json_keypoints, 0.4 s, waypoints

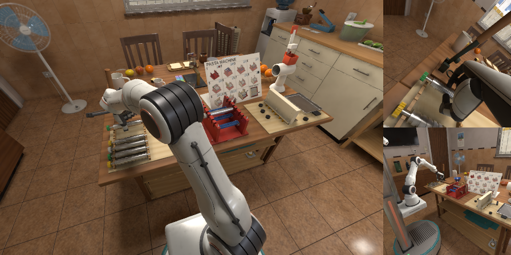R 721 293 49, 0 0 -100, 100 2 0, 8, tips 24 46 154, 26 87 156, 9 64 90, -14 60 80, -31 59 73. Base. Head -18 46. Camera 19 133 675, 66 -21 -72, -30 -95 0
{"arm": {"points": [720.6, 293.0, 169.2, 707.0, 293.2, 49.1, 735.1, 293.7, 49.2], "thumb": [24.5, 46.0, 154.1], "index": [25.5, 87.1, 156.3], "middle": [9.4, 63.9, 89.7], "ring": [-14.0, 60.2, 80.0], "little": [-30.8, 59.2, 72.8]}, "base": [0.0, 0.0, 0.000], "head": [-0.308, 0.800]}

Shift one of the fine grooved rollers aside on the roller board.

{"arm": {"points": [720.3, 294.3, 147.5, 711.8, 292.3, 27.4, 731.7, 292.6, 27.7], "thumb": [25.5, 56.2, 150.0], "index": [26.8, 76.7, 151.6], "middle": [9.4, 64.0, 89.7], "ring": [-14.2, 60.6, 79.6], "little": [-30.3, 59.1, 73.2]}, "base": [-0.1, 0.0, 0.000], "head": [-0.306, 0.801]}
